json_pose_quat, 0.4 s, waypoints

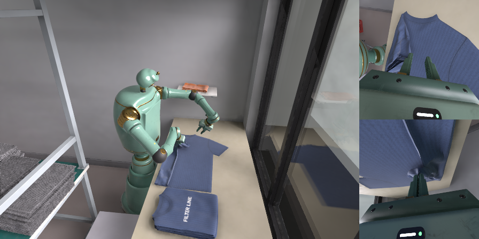R 310 78 905, 1 57 -82, -100 2 0, 2. L 435 248 938, -53 18 -83, 84 23 -49, 32. Base. Camera 726 -1291 1877, -26 84 -47, 96 30 1
{"right": {"position": [0.310, 0.078, 0.905], "rotation": [0.215, -0.668, 0.681, 0.211], "gripper": 0.002}, "left": {"position": [0.435, 0.248, 0.938], "rotation": [0.274, -0.613, -0.733, 0.109], "gripper": 0.032}, "base": [0.000, 0.000, 0.000]}

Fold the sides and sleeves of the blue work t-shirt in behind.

{"right": {"gripper": 0.000}, "left": {"position": [0.426, 0.238, 0.932], "rotation": [0.261, -0.648, -0.707, 0.108]}}
